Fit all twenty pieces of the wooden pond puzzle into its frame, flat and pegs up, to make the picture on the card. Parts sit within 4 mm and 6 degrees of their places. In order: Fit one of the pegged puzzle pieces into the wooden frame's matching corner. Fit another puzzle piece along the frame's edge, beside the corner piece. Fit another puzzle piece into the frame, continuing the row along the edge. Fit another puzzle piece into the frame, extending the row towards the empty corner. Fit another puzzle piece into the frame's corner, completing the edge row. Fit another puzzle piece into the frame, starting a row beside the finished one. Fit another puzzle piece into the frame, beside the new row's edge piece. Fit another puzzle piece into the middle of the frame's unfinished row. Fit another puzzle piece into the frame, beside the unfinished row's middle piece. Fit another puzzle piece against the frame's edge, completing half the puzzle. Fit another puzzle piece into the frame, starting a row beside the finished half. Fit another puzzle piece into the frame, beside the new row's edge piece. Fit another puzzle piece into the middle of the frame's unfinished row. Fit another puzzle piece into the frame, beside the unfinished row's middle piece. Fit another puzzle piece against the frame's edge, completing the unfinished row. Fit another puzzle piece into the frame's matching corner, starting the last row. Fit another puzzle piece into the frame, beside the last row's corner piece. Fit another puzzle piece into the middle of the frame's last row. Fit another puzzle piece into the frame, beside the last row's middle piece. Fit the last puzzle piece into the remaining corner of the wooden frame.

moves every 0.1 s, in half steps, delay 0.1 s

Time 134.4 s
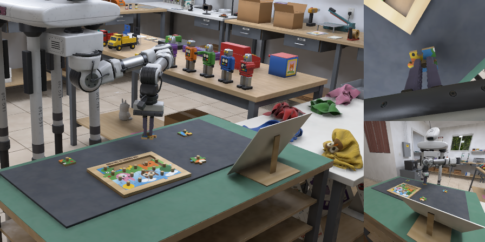C519 R478669688501600500400501501010e488608778

R450502387499460499500e538480366
R447504390499458499500
R447506393499458501500
R450506401499458501500
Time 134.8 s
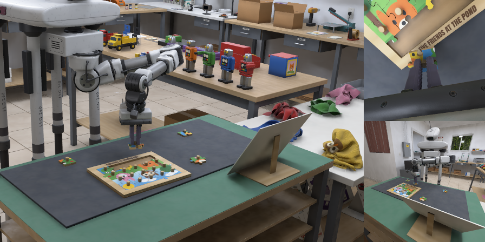C519 R467670664501600500404501472010e497603749

R455506411499458499500
R464504430499462499500
R473506450500468500500
R485512469499478501500
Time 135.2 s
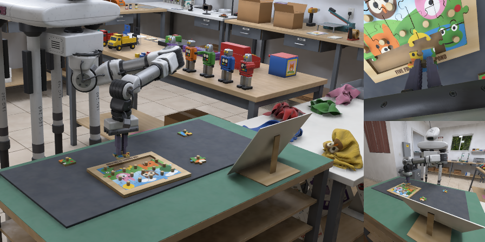C519 R457671645501600500417501445010e497601726

R494520483499488501500
R498526493
R499528499499498499500
R500520500
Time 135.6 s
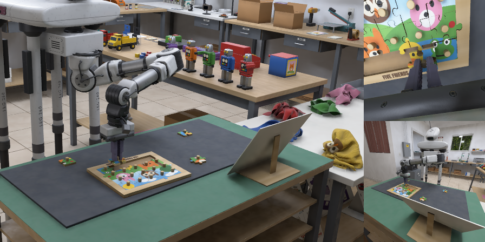C519 R455676641500600499423500436010e496603720

R500506500500500500500
hold
hold
R501504501
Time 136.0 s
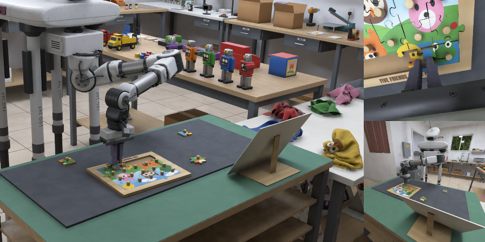C519 R455678641501600499424500435010e496603720

R501508501
R501510501500502500500
R500508500
hold
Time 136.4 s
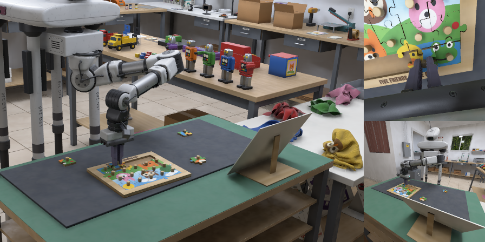C519 R455679641501600499423500436010e496604720

R500502500
hold
hold
R500506500500498500500
R499510499500498500511
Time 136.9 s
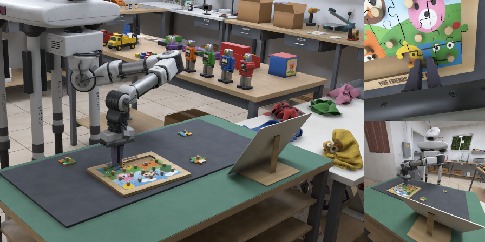C519 R455680641501600499423500436010e497604720

R499508499
hold
hold
R499498501500500500509
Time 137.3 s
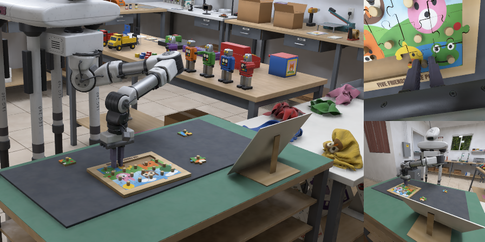C519 R455681641501600499424500435021e497604719

R499480501
R502464504500502500500e499490510
R510460515
R522468535
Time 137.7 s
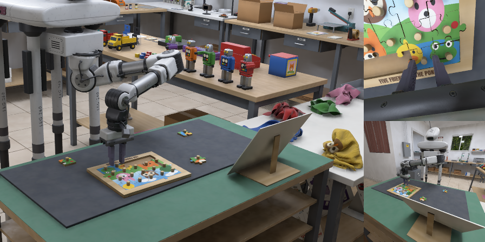C519 R455677641501600499423500436030e496603720

R536478556
R548488575500502500500
R558494593
R564494601
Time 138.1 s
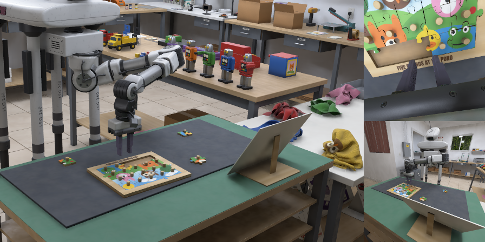C519 R462672652501600499423500436030e497601735

R565494606
R565496606
R565498606500502500500
R568498605
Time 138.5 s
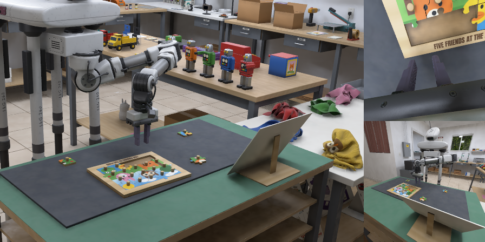C519 R476671674501600499423500437030e493601763

R568500605
R565502606
R565502606e439522591
R567504604500502500500
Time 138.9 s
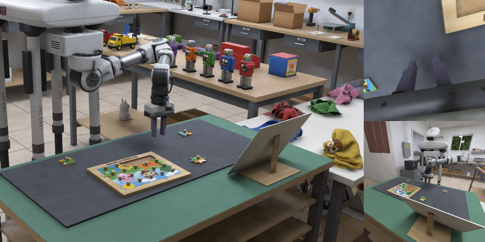C519 R490671697501600499422500437030e481604788

R567506604
R567506604
R561506596
R555506585501502499500
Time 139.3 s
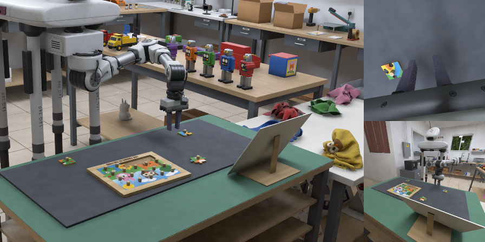C519 R505672720501600499421500438030e468609804

R543506568
R531506549
R519516529500500500500
R510524515
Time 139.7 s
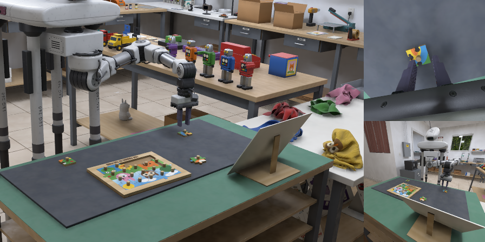C519 R514673735501600499421500439030e461611810

R504518507
hold
hold
hold
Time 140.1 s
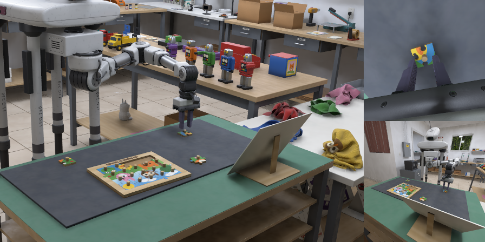C519 R515677737501600499421500439030e461613810

R500520500500500500495
R500536500500500500489
R501532499
R500516497500500500474
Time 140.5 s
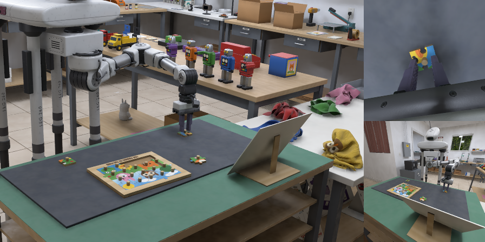C519 R515681737501600499421500439020e461615810

hold
R500502500
hold
R500498500
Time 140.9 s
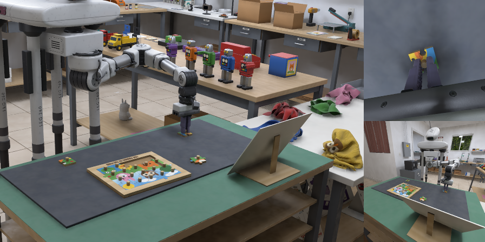C519 R515682737501600499421500439010e461616810

R500482500
R499462499500502500500
R490452485500512500500
R479456467500526500500
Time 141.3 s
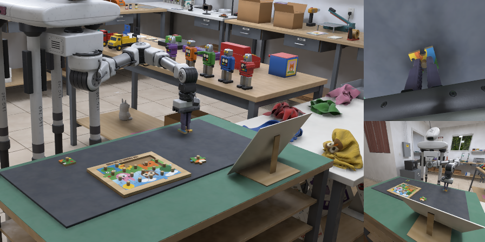C519 R515676736501600499419500442010e461612810

R466466440500538500500
R454478421500546500500
R445486404500550500500
R439490396500552500500
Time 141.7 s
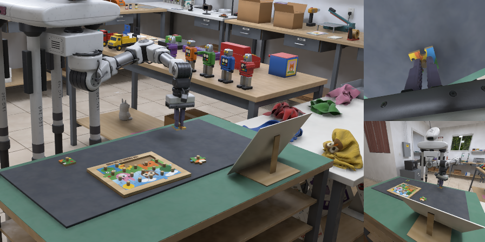C519 R507671723501600499406501466010e466610806

R436494390500552500500
R434496389500550500500e571500419
R434498389500550500500e571502410
R436500390500550500500e568500399
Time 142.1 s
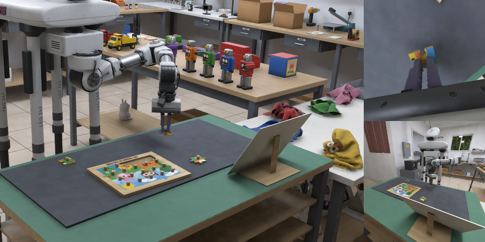C519 R493669699501600500400501503010e480608792

R437502389500550500500
R437502389500550500500
R436504390500550500500
R436506390499550501500
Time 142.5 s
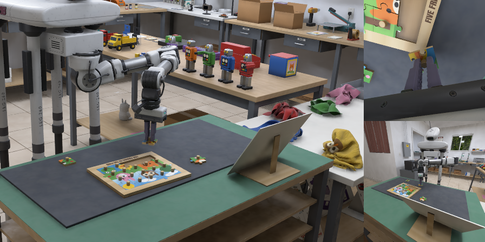C519 R480670675501600500408501540010e493608768

R440506397499550501500
R448506410499550501500
R458506431499546499500
R470506450499540499500
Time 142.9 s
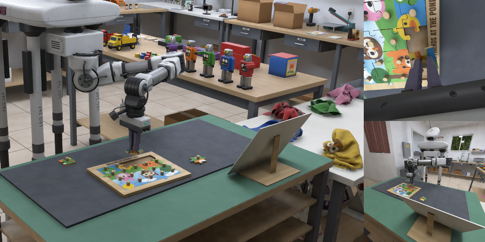C519 R468671654501600500429501570010e499609741

R483512468499526501500
R491520483499514501500
R496528493500506500500
R499528499
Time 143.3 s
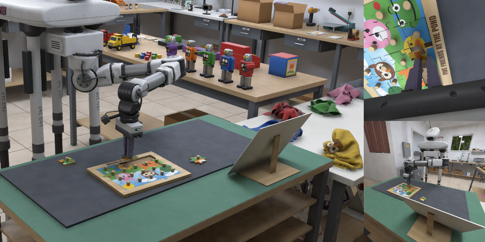C519 R464675648501600499442501582010e500612731

R500518500
hold
R500500500
hold
hold
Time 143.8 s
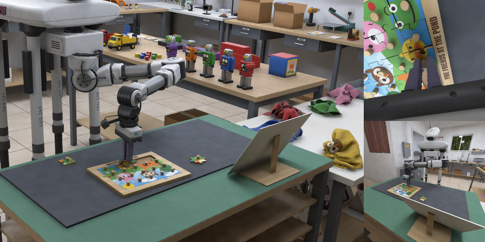C519 R464678648501600500442501582010e500613731

R503502500500502500500
R503504500500504500500
R500504500
R500506500
R500508500
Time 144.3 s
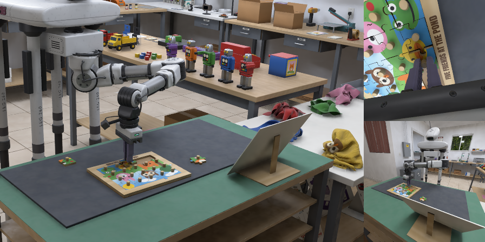C519 R464678648501600500444501583010e500613731

R500508500
R500506500
hold
hold
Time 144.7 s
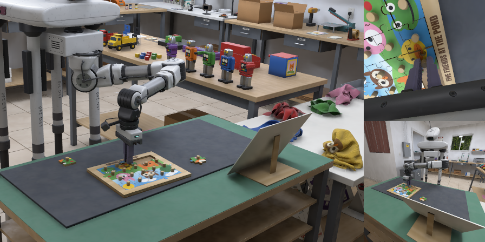C519 R464680648501600500444501583010e500614731

hold
R500504500500506500500
R500510500500510500511
hold
hold
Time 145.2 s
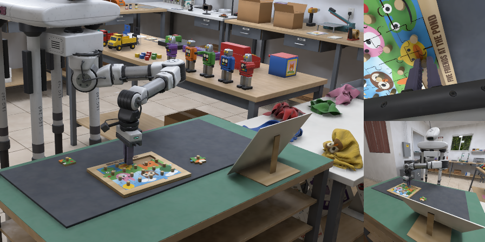C519 R464681648501600500447501585010e500614731

hold
hold
hold
R501498499500500500509
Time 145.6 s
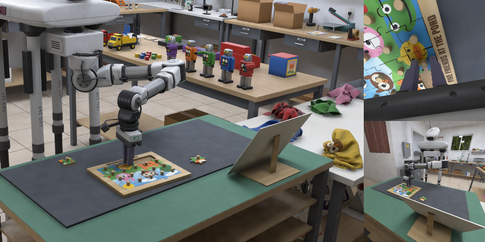C519 R464681648501600500447501585021e500615731

R503480500500496500500
R504464501500492500500
R516460507
R533468512
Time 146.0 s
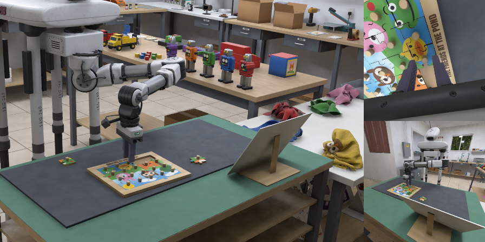C519 R465676648501600499445501583030e500613732

R557480518
R577488526
R593492533500502500500
R603494534
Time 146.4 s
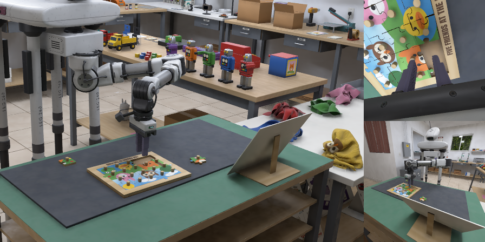C519 R478672653501600500444501583030e499611740

R607496535500502500500
R609500536500502500500
R609502536500502500500
R607504535499502499500
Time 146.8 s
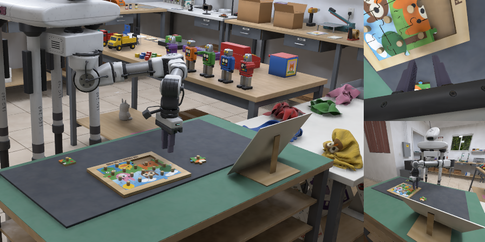C519 R501671661500600500446501584030e499612751

R599506532499502499500
R587508530
R569506523500502500500
R550506517
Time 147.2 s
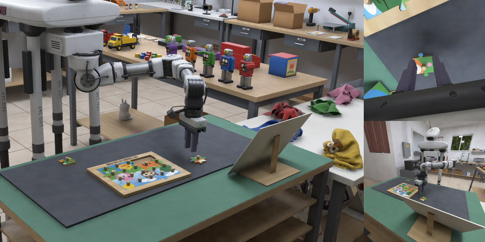C519 R522673668500600499447501585030e498615756

R530516509
R517524505500502497500
R507518501
R503504500500500500500
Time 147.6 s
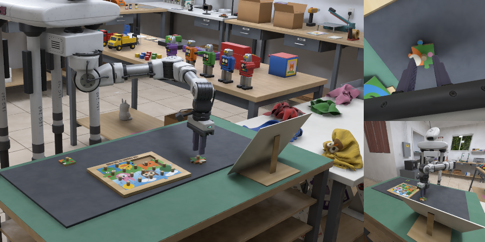C519 R528676670501600499448501586030e498617756

hold
R499500499
hold
hold
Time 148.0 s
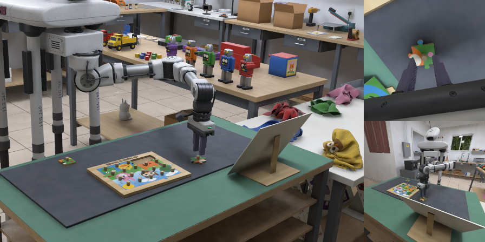C519 R528676670501600499448501585030e498617756

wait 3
R499520499500500500495
R499538499500500500489
R499534499
R500516500500500500477
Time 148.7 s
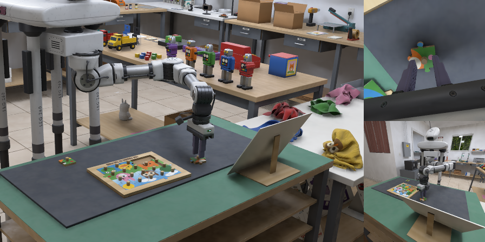C519 R527680669501600499448501585023e498619756

R500504500
hold
hold
R500500500
R500482500
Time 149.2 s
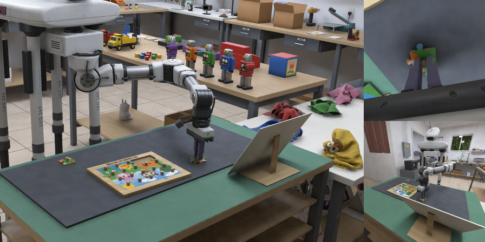C519 R527682669501600499448501585010e499620756

R496462499e499488501
R481452496500496500500
R464456491500494500500
R440466485500492500500
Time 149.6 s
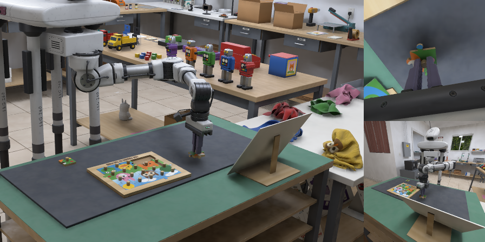C519 R523674668501600499446501584010e498616756

R419478481500490500500
R402486476500488500500
R390494474501488501500
R386500472501488501500
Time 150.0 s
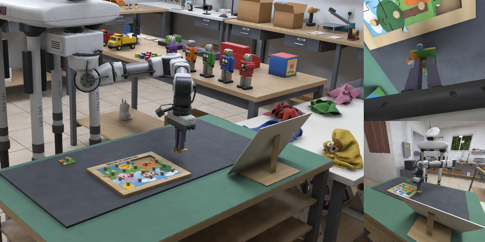C519 R507670664501600499440502580010e498613755

R386502472501488501500
R395504475500488500500
R406506477500490500500
R426506482501490501500
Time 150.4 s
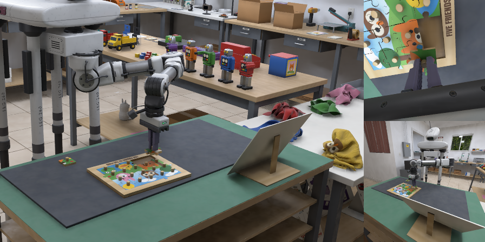C519 R483671658502600499433502575010e499610749

R449506487500492503500
R469512492499494501500
R483520495
R491528497500498500500
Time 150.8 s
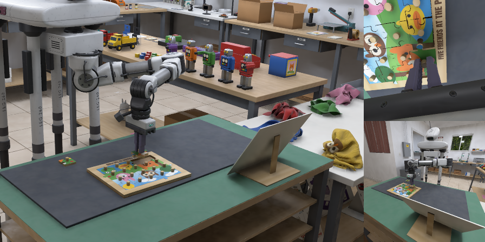C519 R473673656501600499429501571010e499610743

R499528499e503518494
R500518500e503516500
hold
hold
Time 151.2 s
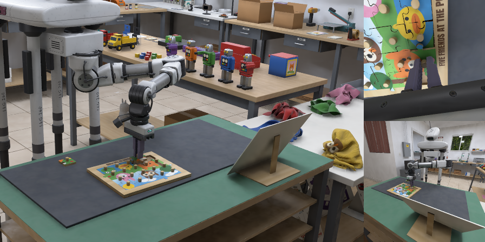C519 R472678656501600499429501570010e500613742

R503500500
hold
R500502500500502500500
R500504500500504500500
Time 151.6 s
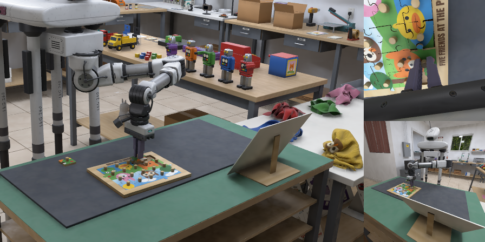C519 R473678656501600499429501571010e500613742

R500504500
R500504500
R500506500
R500508500
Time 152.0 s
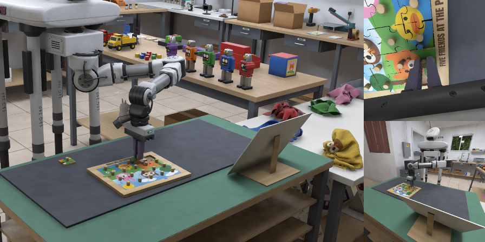C519 R473679656501600499430501572010e500614742

R500506500
hold
hold
hold
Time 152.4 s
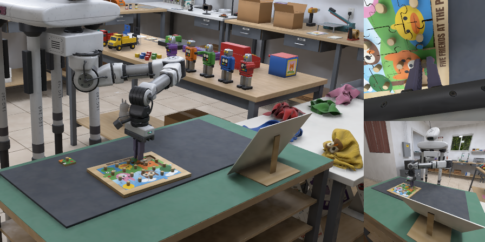C519 R473679656501600499430501572010e500614742

R501504501
R501504501500498500500
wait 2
R499502501
R497502500501500499500
R499502499
